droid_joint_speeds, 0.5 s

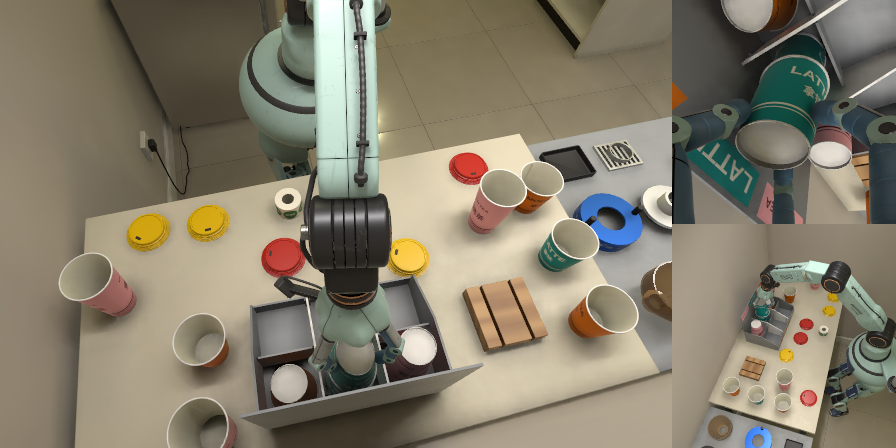R joints 32 34 78 8 49 -131, 542 -325 215, 22 -9 -97, -9 99 -11, 57, tips 0 -38 146, 30 16 146, -33 18 146. Torso joints 280. Base. Camera 637 -426 823, -39 28 -88, 58 82 0

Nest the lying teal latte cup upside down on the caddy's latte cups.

[-0.01, 0.16, 0.11, 0.04, -0.27, -0.04, 0.71, 0.000, 0.005, -0.002, -0.005, -0.003, -0.002, 0.006, -0.003, -0.002, 0.000, 0.000, 0.000, 0.000]
